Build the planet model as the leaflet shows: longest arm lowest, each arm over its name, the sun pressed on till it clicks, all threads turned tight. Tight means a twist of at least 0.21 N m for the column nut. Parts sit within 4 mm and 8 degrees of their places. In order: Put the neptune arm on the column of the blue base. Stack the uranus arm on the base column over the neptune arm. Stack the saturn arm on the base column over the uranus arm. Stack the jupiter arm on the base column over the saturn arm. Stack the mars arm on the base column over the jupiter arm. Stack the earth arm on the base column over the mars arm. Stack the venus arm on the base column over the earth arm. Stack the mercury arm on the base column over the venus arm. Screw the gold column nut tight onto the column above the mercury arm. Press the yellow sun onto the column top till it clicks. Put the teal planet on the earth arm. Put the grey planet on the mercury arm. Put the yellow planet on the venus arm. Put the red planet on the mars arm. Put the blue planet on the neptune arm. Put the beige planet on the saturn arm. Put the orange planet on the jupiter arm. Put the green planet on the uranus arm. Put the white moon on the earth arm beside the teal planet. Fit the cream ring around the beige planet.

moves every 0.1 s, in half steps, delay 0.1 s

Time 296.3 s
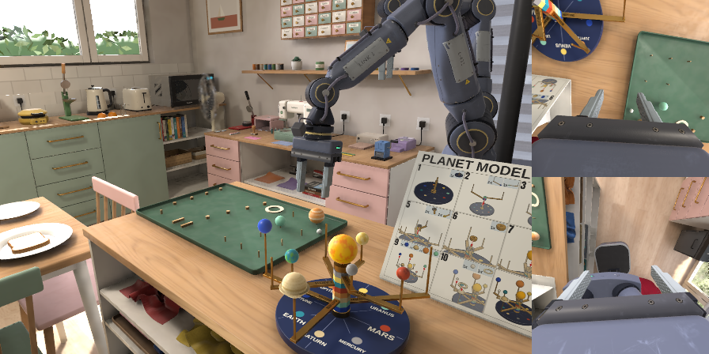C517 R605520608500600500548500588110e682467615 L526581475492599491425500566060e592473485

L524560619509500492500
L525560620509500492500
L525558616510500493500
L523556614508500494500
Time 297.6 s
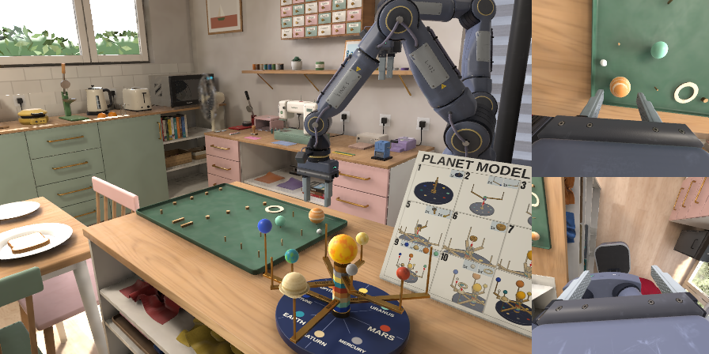C517 R605520608500600500548500588110e683467615 L534602515500600500425500566060e578480502

L501554497
L502548499
L502530499
hold
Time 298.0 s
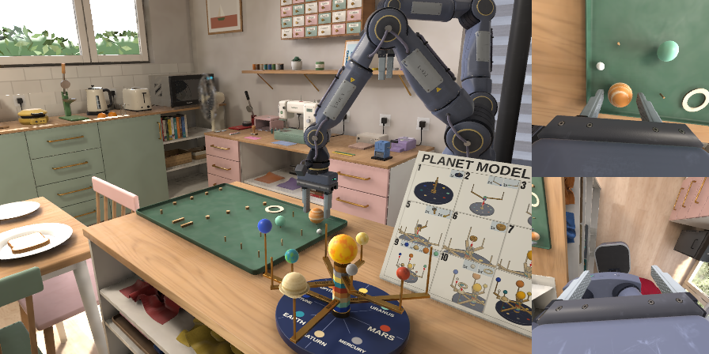C517 R605520608500600500548500588110e683467615 L534612514500600500425500566060e572485505

hold
L502498499500500500479
hold
hold
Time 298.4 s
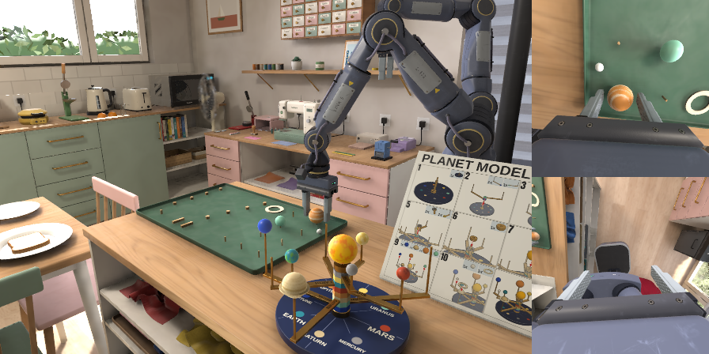C517 R605520608500600500548500588110e683467615 L533612514500600500425500566060e571486505

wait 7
L502498499
hold
hold
L501468497501502502500
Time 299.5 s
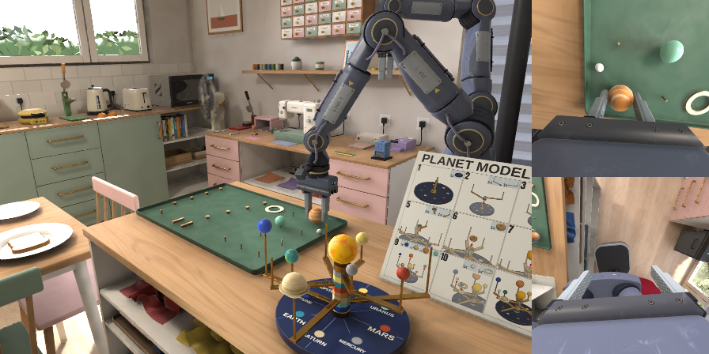C517 R605520608500600500548500588110e683467615 L533612514500600500425500566045e571486505

L503436493501504502500
L502412477500514500500
L500410457499526498500
L496422426500542500500
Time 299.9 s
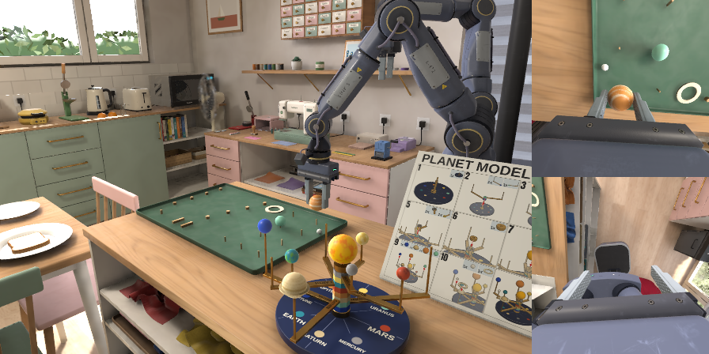C517 R605520608500600500548500588110e683467615 L533597510500600500432500573045e581477497

L495438400500556500500
L496454382500568500500
L495460374499574498500
L494462372498576501500
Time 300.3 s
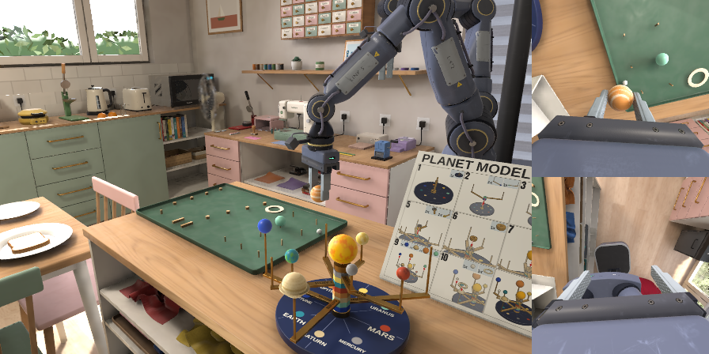C517 R605520608500600500548500588110e683467615 L532587487500600501470500596045e589474483

L495462374498576501500
L494462369498578501500
L495464374500576500500
L494464372500576500500
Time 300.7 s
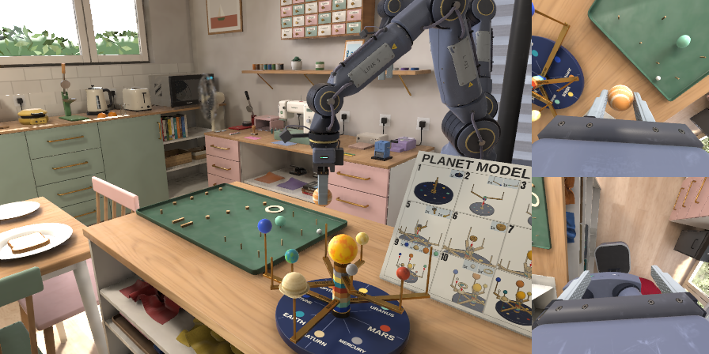C517 R605520608500600500548500588110e682467615 L531579461500600501523499597045e593475475

L494464376498574501500
L496468397498564501500
L498476425498548501500
L501488458498526501500
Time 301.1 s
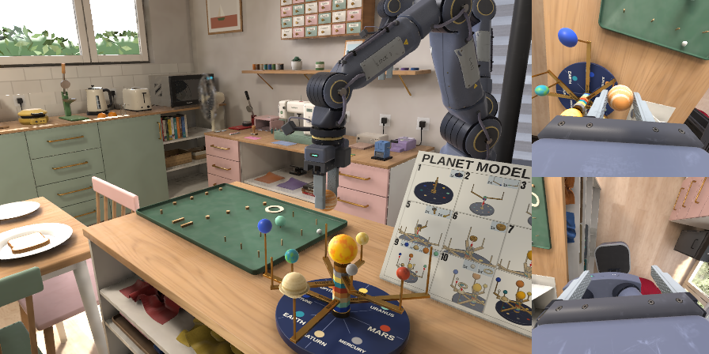C517 R605520608500600500548500588110e682467615 L529573439500600501563500578045e592477469

L502494484498510501500
hold
hold
L504498502500500500500
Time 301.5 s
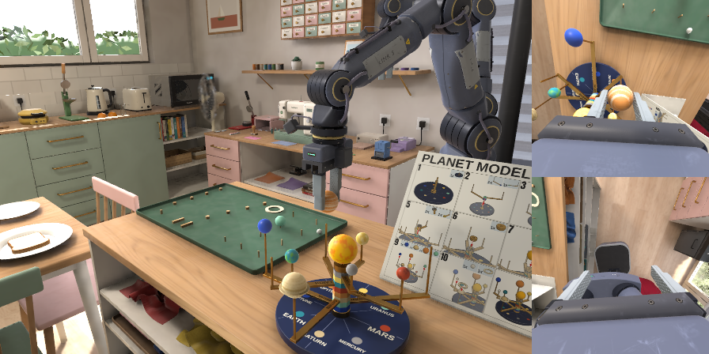C517 R605520608500600500548500588110e682467615 L529573437500600500566500575045e592478469

hold
L504498502
L504498502
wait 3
L503500501
L501504502
L501508502
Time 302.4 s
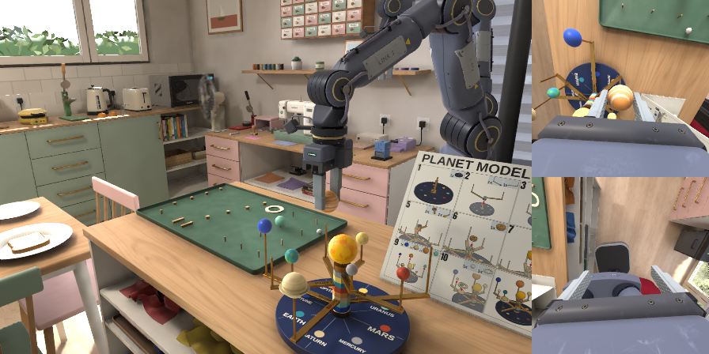C517 R605520608500600500548500588110e682467615 L529573438500600500566500575045e592478469

L503510501
L503510501
L503510501
L503510501
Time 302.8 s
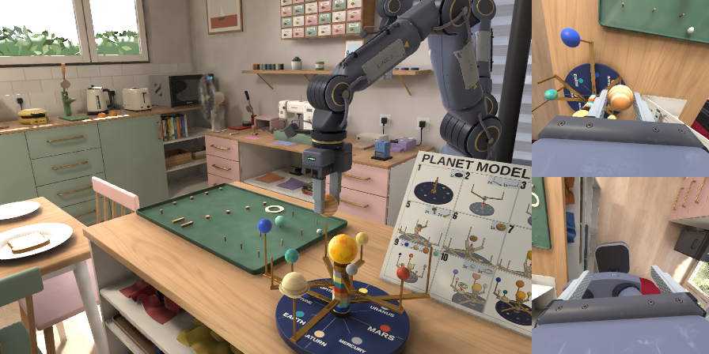C517 R605520608500600500548500588110e682467615 L529575438500600500566500575045e591478469

L503510501
L503510501
L503510501
L503508501
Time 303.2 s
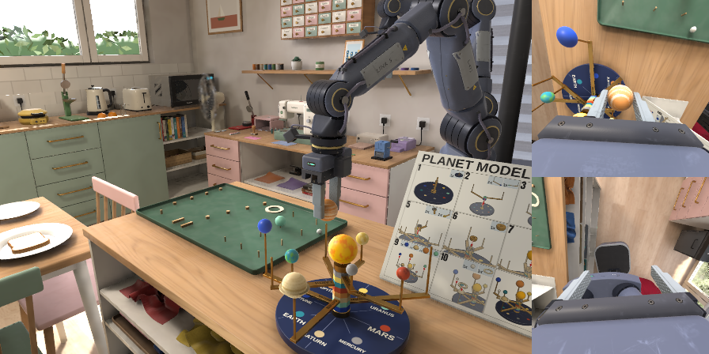C517 R605520608500600500548500588110e682467615 L529578438500600500566500575045e589479468

L503508501
L503510501
L503510501
L503510501
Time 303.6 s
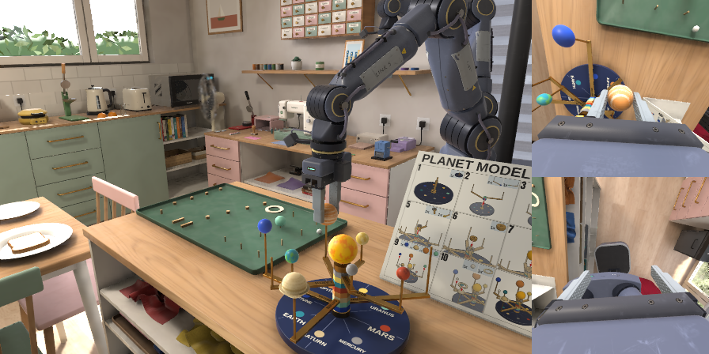C517 R605520608500600500548500588110e682467615 L529581438500600500566500575045e588480468

L504510499
L504508499
L503504501
hold
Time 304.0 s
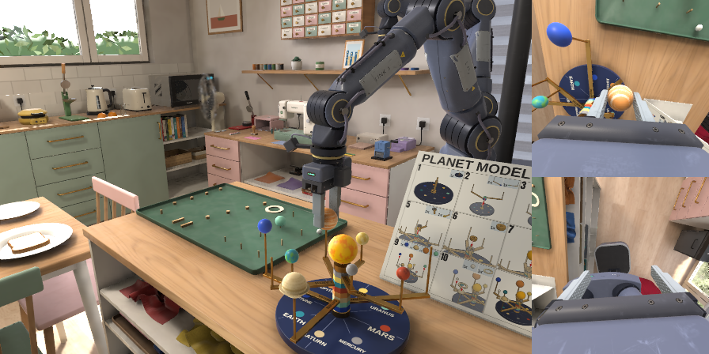C517 R605520608500600500548500588110e682467615 L529582438500600500566500575045e588480468

hold
L503498501
hold
hold
hold
L503498501500500500511
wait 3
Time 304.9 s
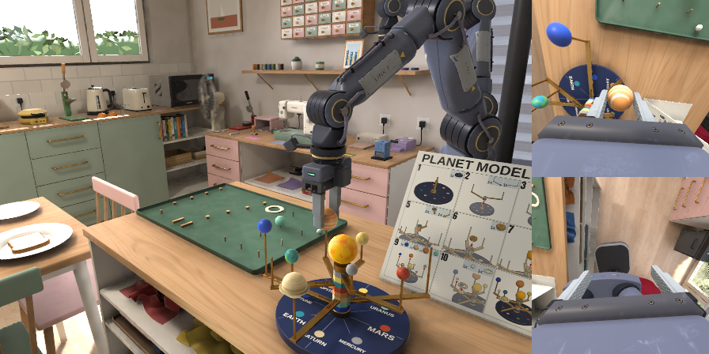C517 R605520608500600500548500588110e682467615 L529582438500600500566500575056e588481468

hold
hold
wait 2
L502498499
hold
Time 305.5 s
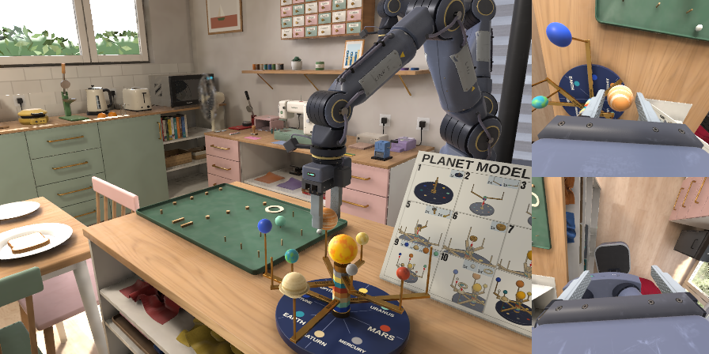C517 R605520608500600500548500588110e682467615 L529582438500600500566500575056e588481468

hold
hold
L503466501
L502436503500498500500
L499420517500490500500
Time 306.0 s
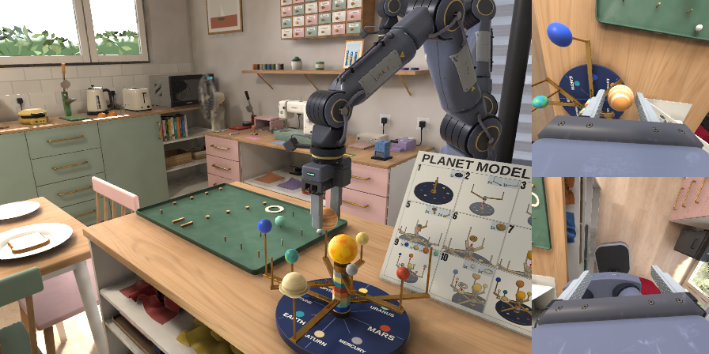C517 R604520608500600500548500588110e682467615 L529579437500600500566500575056e590479469

L494428535500480500500
L485460560500464500500
L478494582500448500490
L471526604500436500500
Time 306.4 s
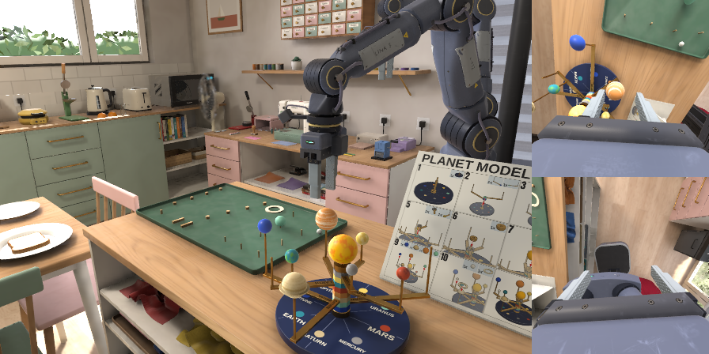C517 R605520608500600500548500588110e682467615 L527568446500600500551500586056e593476473

L469542615500430500500
L467550620500428500500
L467550620501426502500
L467550620501424502500
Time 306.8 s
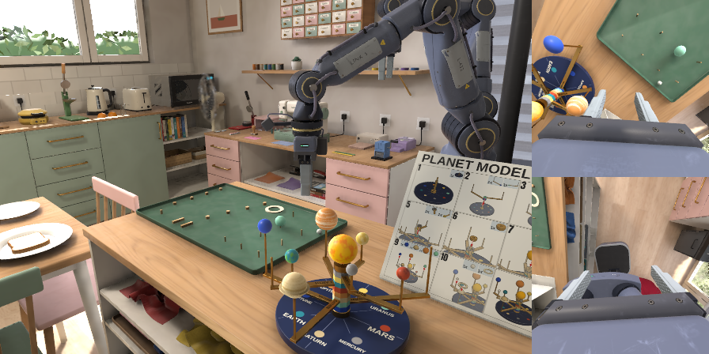C517 R605520608500600500548500588110e682467615 L519576470500600499504501600046e585478480

L468548618501424502500
L467550620503424501500
L466552619501426502500
L470556607501434502500
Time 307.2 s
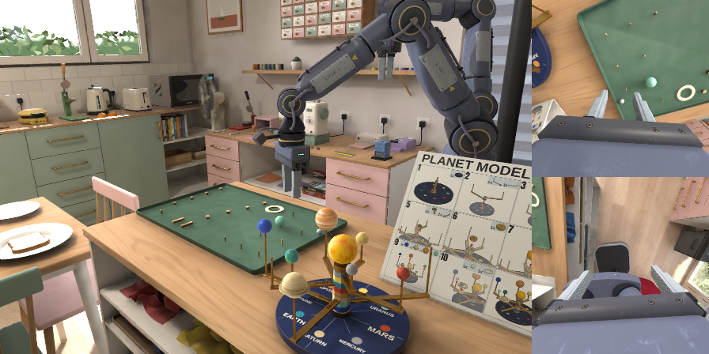C517 R605520608500600500548500588110e683467615 L512587494500600500453500588046e574483493

L476560590500444500500
L486562558500462500500
L492556527501482502500
L498536508501494502500
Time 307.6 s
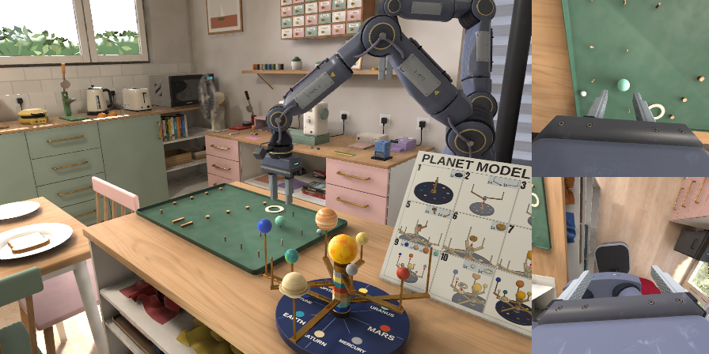C517 R605520608500600500548500588110e683467615 L507600510500600499426501567046e566491504

L501512502
hold
hold
L502522499
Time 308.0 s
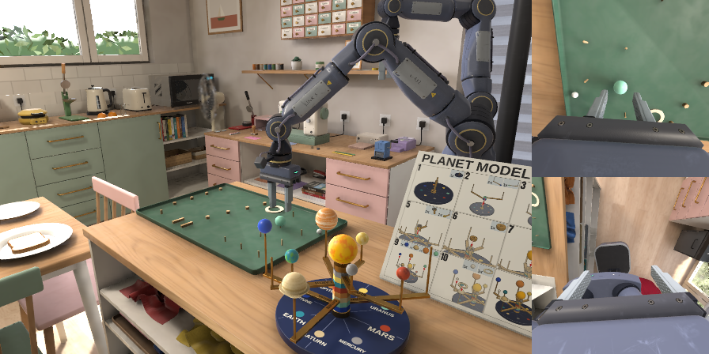C517 R605520608500600500548500588110e683467615 L507603511500600500425500566046e566492504

L502544499
L502556499
L502548499
L502528499
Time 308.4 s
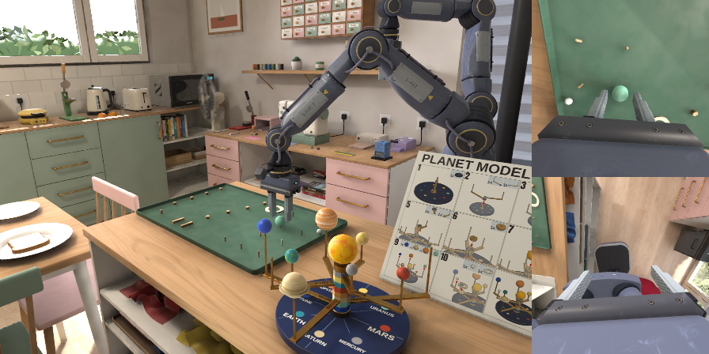C517 R605520608500600500548500588110e683467615 L507613511500600500425500566046e561497505

hold
hold
L503498501500498500478
hold
L503498501500500500500
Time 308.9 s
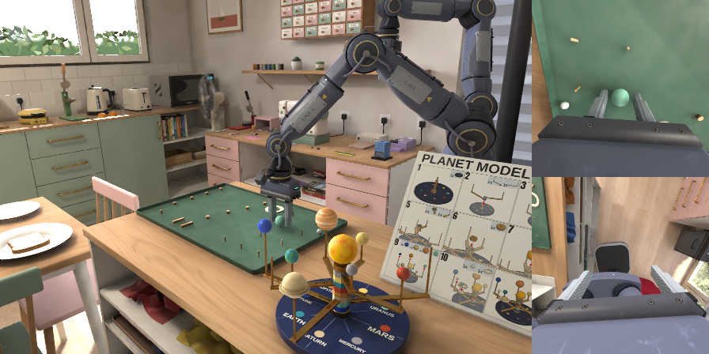C517 R605520608500600500548500588110e683467615 L507614511500600500425500566045e561498505

L502498499
hold
hold
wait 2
L503468498
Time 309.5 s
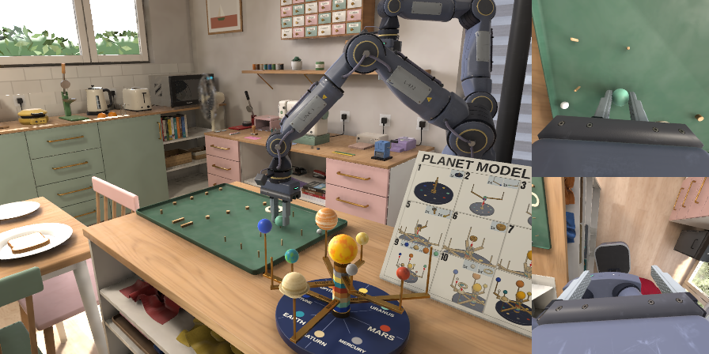C517 R605520608500600500548500588110e683467615 L507614511500600500425500566029e561498505

L506436494
L516412480
L528412462
L543428435
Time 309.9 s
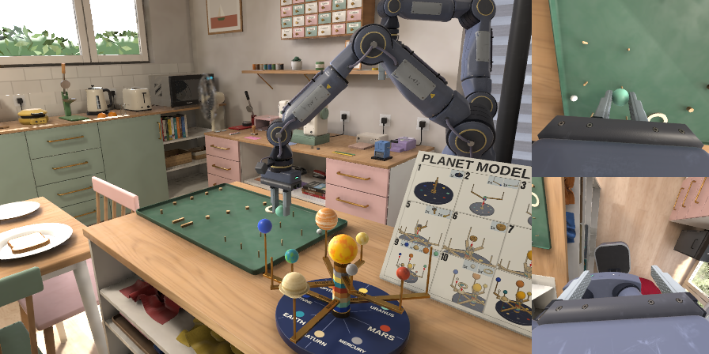C517 R605520608500600500548500588110e683467615 L509602508500600500425500566029e569488501

L556450415
L566466398
L572472392
L574476388
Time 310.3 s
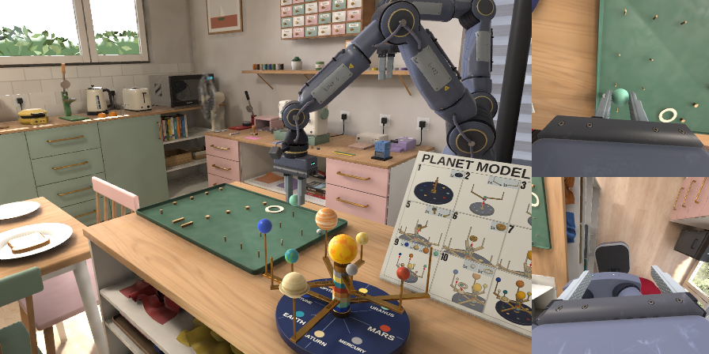C517 R605520608500600500548500588110e683467615 L520592490500600500425500566029e580479490

L574476388
L573476389
L573476389
L574476391
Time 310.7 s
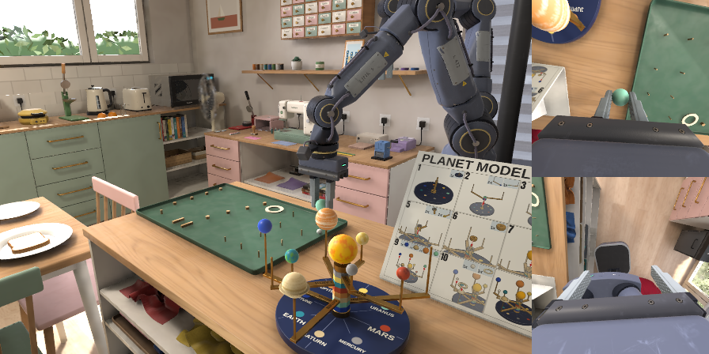C517 R605520608500600500548500588110e682467615 L535587467500600500425500566029e592474480

L576476387
L575476390
L574476391
L573476389
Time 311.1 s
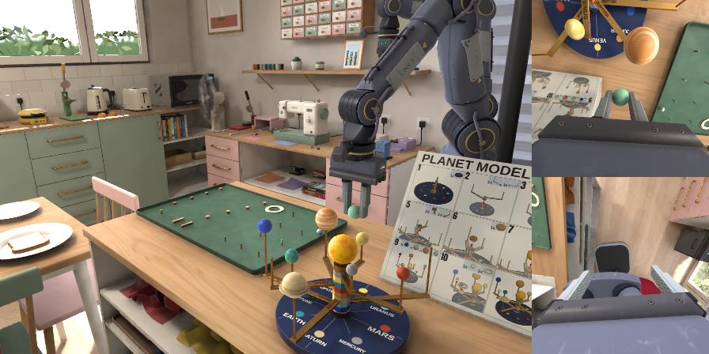C517 R605520608500600500548500588110e682467615 L552582442500600500425500566029e601471474

L575476385
L573476389
L574476391
L561480411
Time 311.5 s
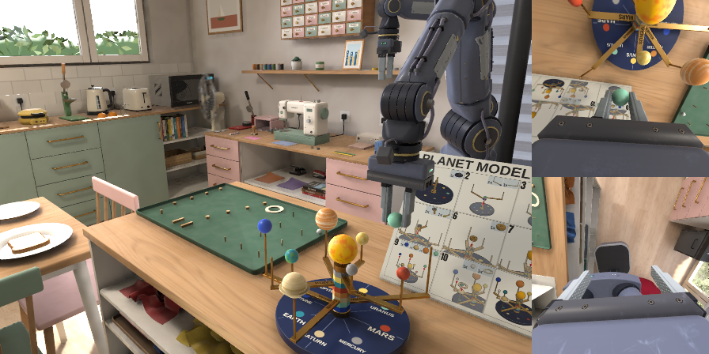C517 R605520608500600500548500588110e682467615 L565578421500600500425500566029e603472471

L545486434
L525492462
hold
L503498501
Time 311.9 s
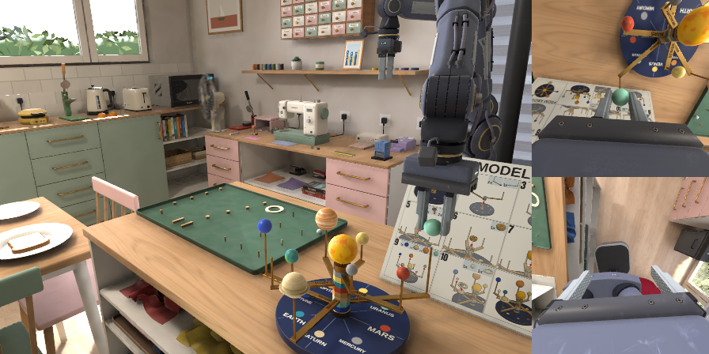C517 R605520608500600500548500588110e682467615 L573575409500600500425500566029e601474469

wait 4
L501498502
hold
hold
hold
L500502500
L500506500
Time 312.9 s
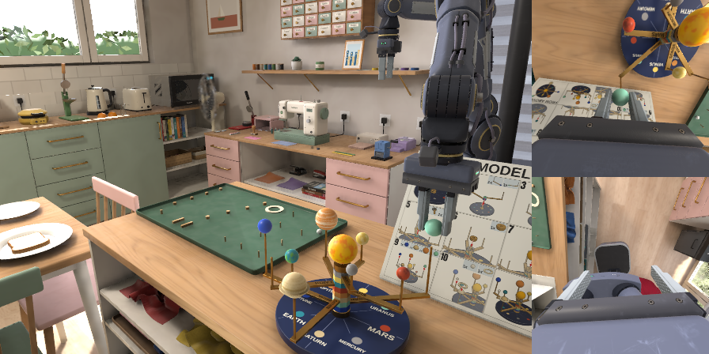C517 R605520608500600500548500588110e682467615 L573575410500600500425500566029e601474469

L501510502
L502510503
L501510502
L503510501
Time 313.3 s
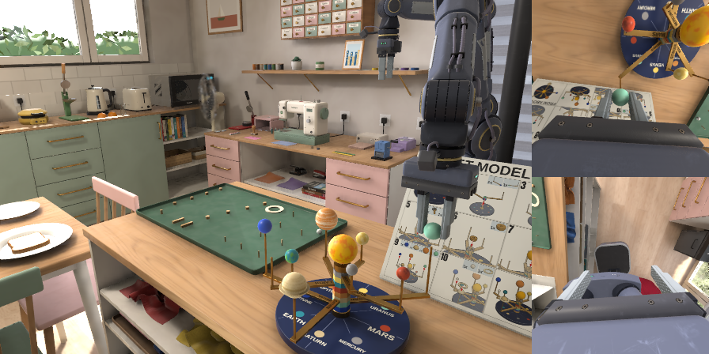C517 R605520608500600500548500588110e682467615 L573578410500600500425500566029e600474468

L503510501
L503510501
L501510502
L501512502
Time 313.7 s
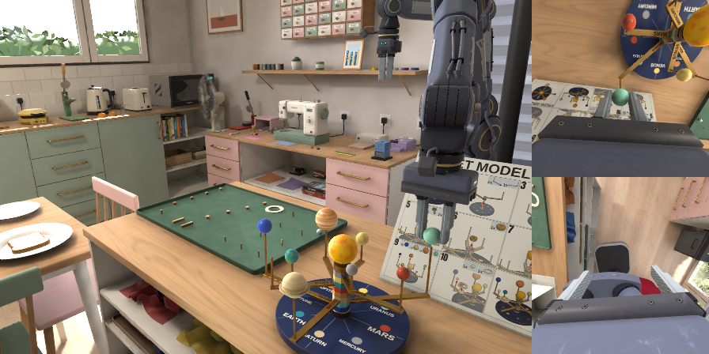C517 R605520608500600500548500588110e682467615 L573580410500600500425500566029e598475468

L501512502
L503510501
L501512502
L503512501
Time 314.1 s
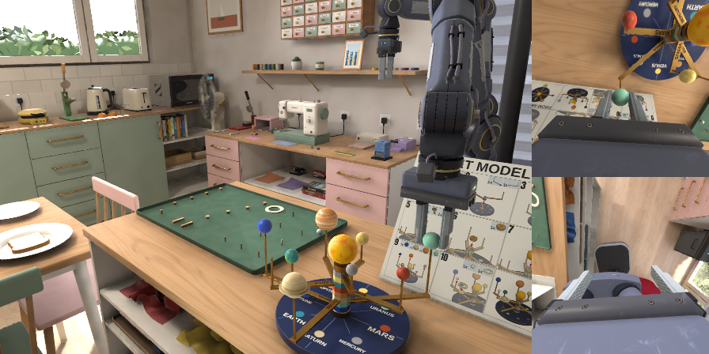C517 R605520608500600500548500588110e682467615 L573583410500600500425500566029e597476467

L501510502
L501508502
L503498501
hold
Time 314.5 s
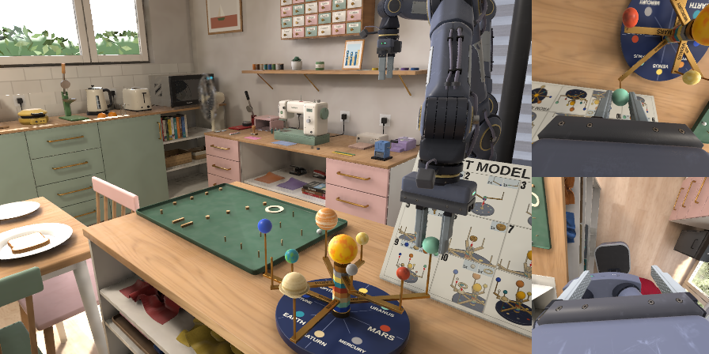C517 R605520608500600500548500588110e682467615 L573584410500600500425500566029e596476466

hold
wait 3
L500498500500500500511
hold
hold
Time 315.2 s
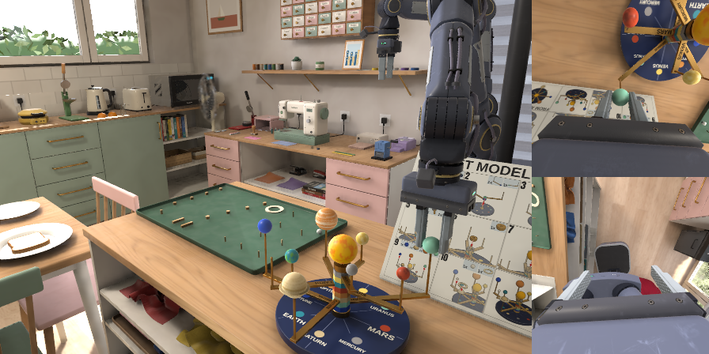C517 R605520608500600500548500588110e682467615 L573584410500600500425500566029e596477466

hold
hold
hold
hold
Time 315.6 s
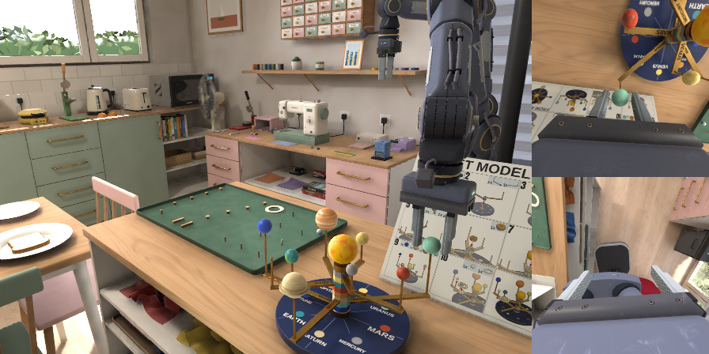C517 R605520608500600500548500588110e682467615 L572584410500600500425500566040e596477466

hold
L502468503
L499438506500498500500
L488424518498492501500
L475436534497484502489
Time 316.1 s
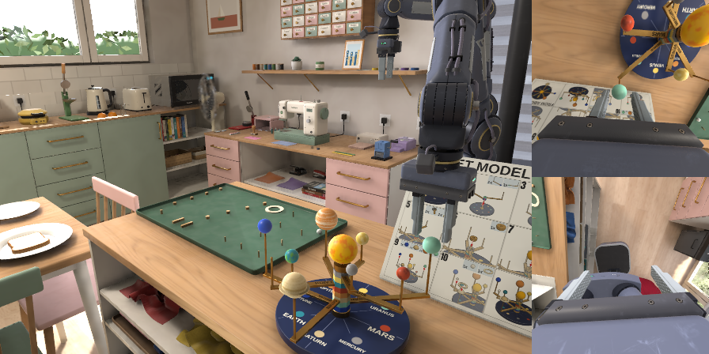C517 R605520608500600500548500588110e682467615 L571574411500600500423500564040e602473470

L454470557498472504500
L439506574498464504500
L426532588495458503500
L422542595492456503500
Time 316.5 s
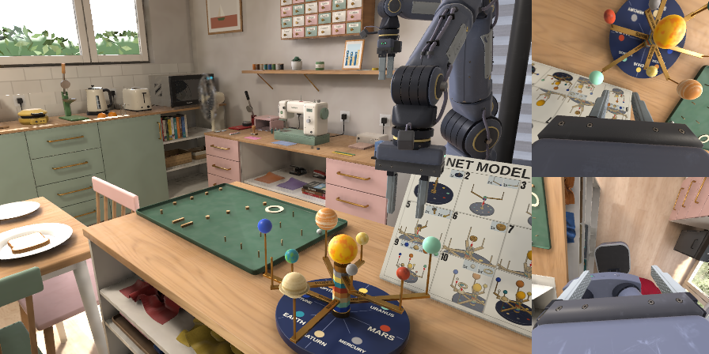C517 R605520608500600500548500588110e682467615 L559573425498600496411500545040e605470473

L425548600492454503500
L430550604493452504500
L440548605492452503500
L451548610492452503500
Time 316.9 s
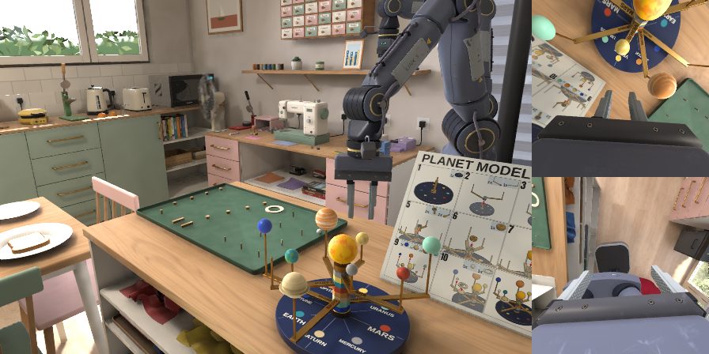C517 R605520608500600500548500588110e682467615 L544584446499600490401500514029e596472478

L460548613494452502500
L470548617493452500500
L477548621493452500500
L486546623493452500500
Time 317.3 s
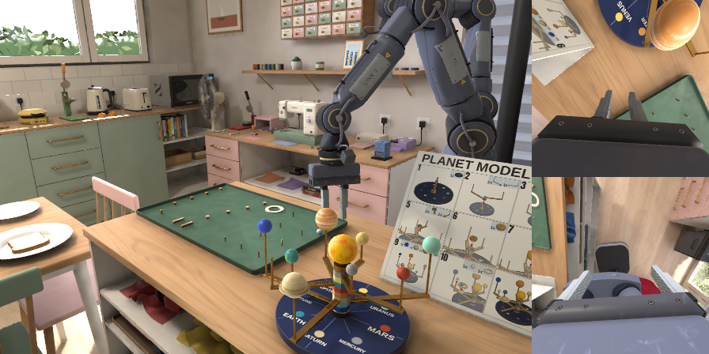C517 R605520608500600500548500588110e682467615 L537594470503599485402500481029e584476491

L490546625494452499500
L492546621493454497500
L493540601494460499500
L496530580496470498500
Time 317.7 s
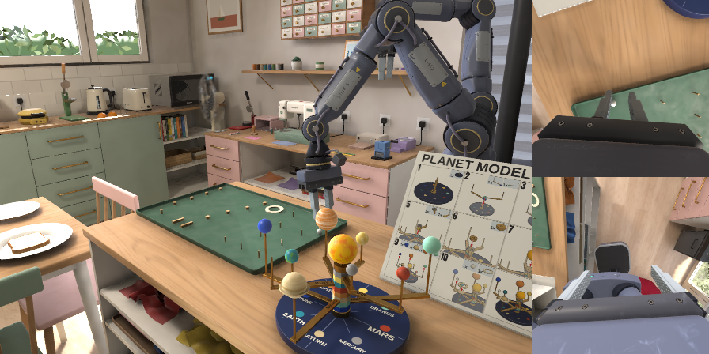C517 R605520608500600500548500588110e683467615 L535604494510598482413500451029e575483510

L497514543499484498500
L501504516500494500500
hold
hold
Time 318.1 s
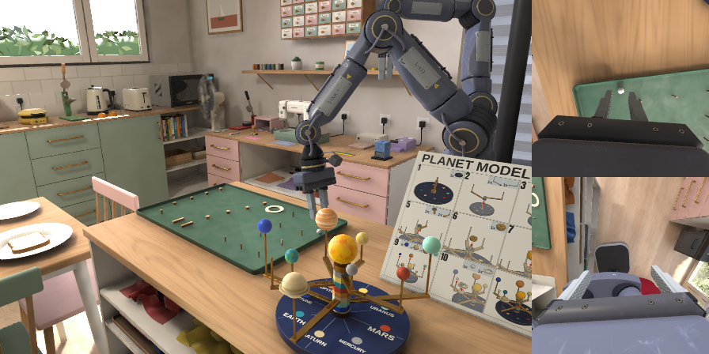C517 R605520608500600500548500588110e683467615 L534606499512598482417500444029e574485515

hold
hold
L501498497
hold
hold
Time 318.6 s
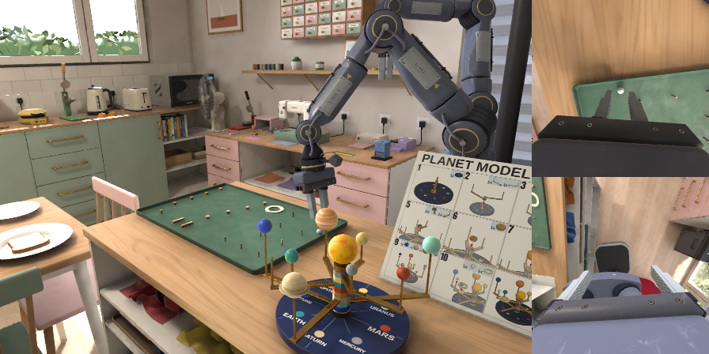C517 R605520608500600500548500588110e683467615 L534605499512598482417500445029e574485515

hold
L501518497
L501536497
L501544497
L501536497
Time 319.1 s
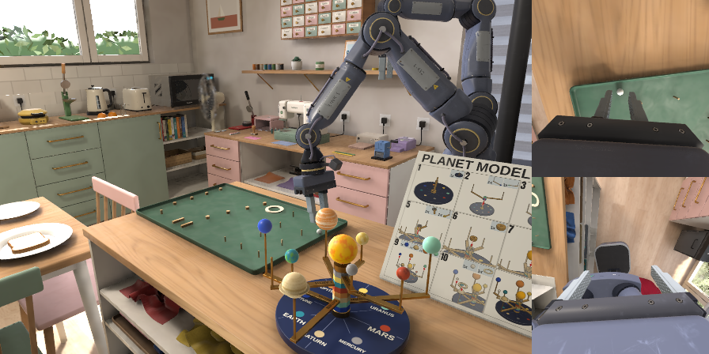C517 R605520608500600500548500588110e683467615 L534610499512598482417500445029e570489516

L502532499
L503528501
L501516502
L502506499
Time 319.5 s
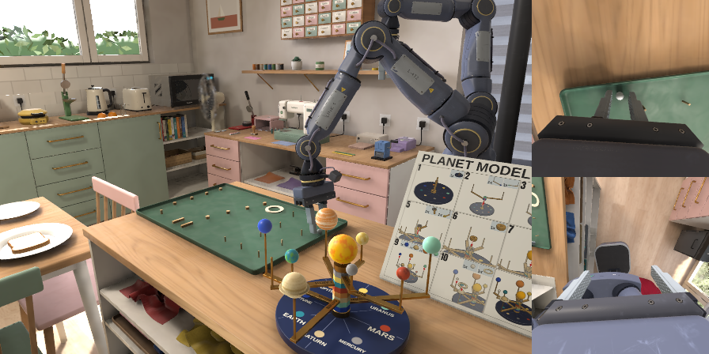C517 R605520608500600500548500588110e683467615 L534617499512598482417500445029e567493517

hold
hold
hold
L502498499500500500479
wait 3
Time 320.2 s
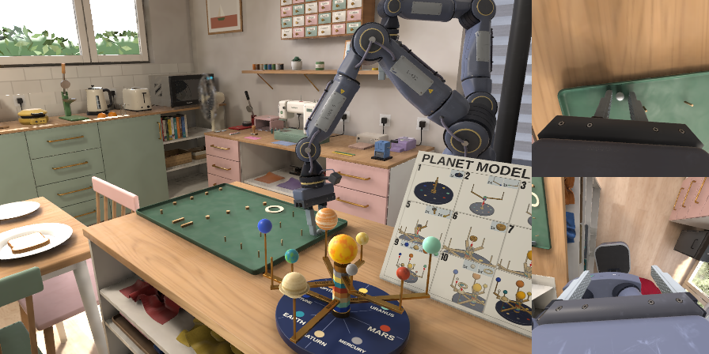C517 R605520608500600500548500588110e683467615 L534617499512598482417500445026e567493517

hold
hold
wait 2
L501468497500500500504
L500434493500502500500
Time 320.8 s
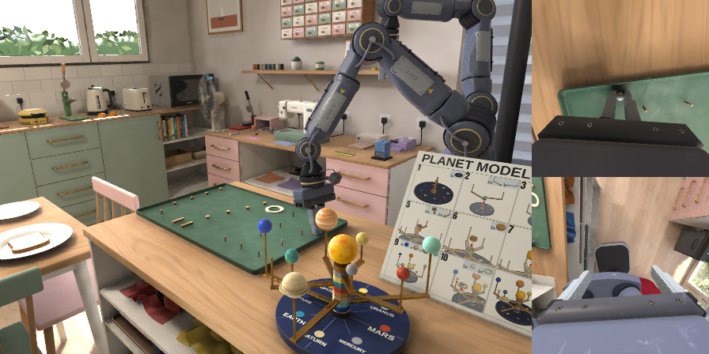C517 R605520608500600500548500588110e683467615 L534617499512598482417500445014e568491516

L496406479500510500500
L491400461500518500500
L478404435500530500500
L470418412500540500500
